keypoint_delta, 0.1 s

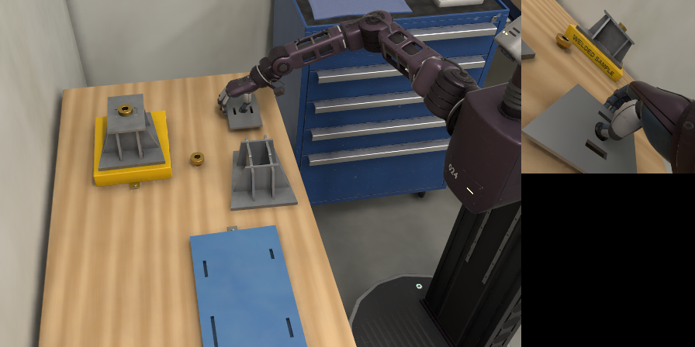R -62 1021 1254, -23 97 -4, -96 -24 -18, 26, tips 13 21 104, 18 59 105, 3 59 105, -11 59 102, -23 57 92. Base. Camera 1041, 1 71 70, 100 -2 0

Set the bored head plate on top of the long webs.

R500494501486496496514503502t502520494i500490497m500494498r501495499l500501500 B500500500
